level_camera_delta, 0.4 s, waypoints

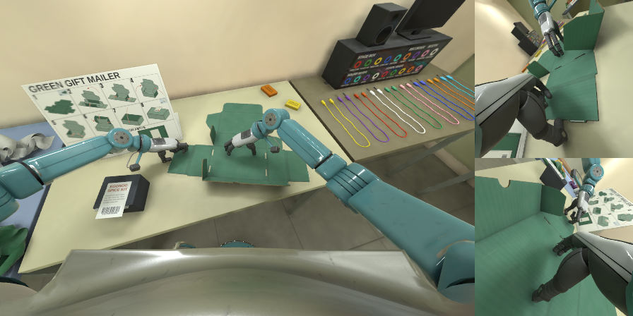R 17 550 382, -1 100 9, -100 -2 2, 91, tips 16 -7 124, 21 98 125, 4 99 125. L -252 563 371, 13 99 9, -85 16 -51, 31, tips 14 -15 108, 16 -78 108, 6 -44 74. Base. Head 0 57. Camera 566, 0 84 54, 100 0 0

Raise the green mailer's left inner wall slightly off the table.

R506518497498501499498t506503501i500500500m500500500 L508484501500500512497t505497499i500500500m500500500 B500500500
